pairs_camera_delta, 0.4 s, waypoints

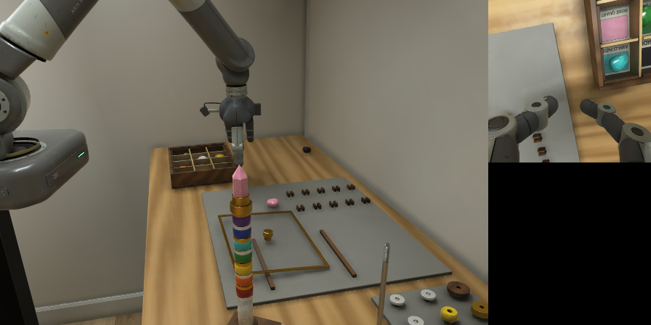R -14 -18 1159, 4 93 36, 3 -36 93, 29, tips 0 -28 176, 30 125 156, 0 24 178, -30 125 157. Base. Camera 486, -3 -94 -35

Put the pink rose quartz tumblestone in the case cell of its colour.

position x=+48 y=+27 z=-74 rotation rx=-0.9 ry=-27.3 rz=-10.0 grip=-1 thumb thumb_x=+0 thumb_y=+0 thumb_z=+0 index index_x=+0 index_y=+0 index_z=+0 middle middle_x=+0 middle_y=+0 middle_z=+0 ring ring_x=+0 ring_y=+0 ring_z=+0 | base forward=+0 left=+0 turn_left=+0.0
